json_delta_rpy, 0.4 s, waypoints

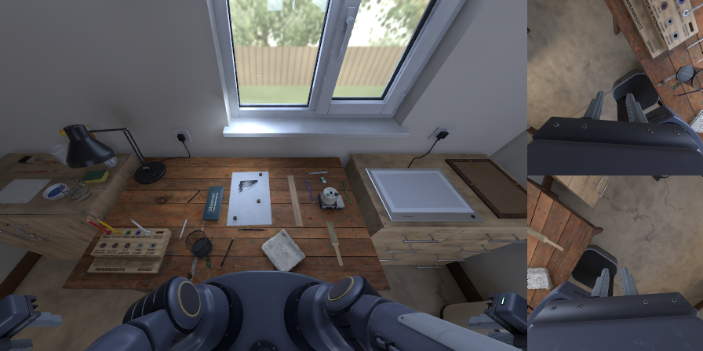R 36 -474 281, 0 0 -100, -76 -65 0, 22. L 33 470 284, 0 0 -100, 76 -65 0, 40. Base. Head 0 50. Camera 49 -3 779, 64 0 -77, 0 -100 0

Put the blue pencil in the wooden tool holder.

{"right": {"position": {"x": -0.8, "y": 1.3, "z": 0.6}, "rotation": {"roll": -0.1, "pitch": -0.1, "yaw": 0.0}}, "left": {"position": {"x": -0.9, "y": 1.3, "z": -0.6}, "rotation": {"roll": -0.2, "pitch": 0.0, "yaw": 0.0}}, "base": {"forward": 37.4, "left": -51.0, "turn_left": 0.1}}
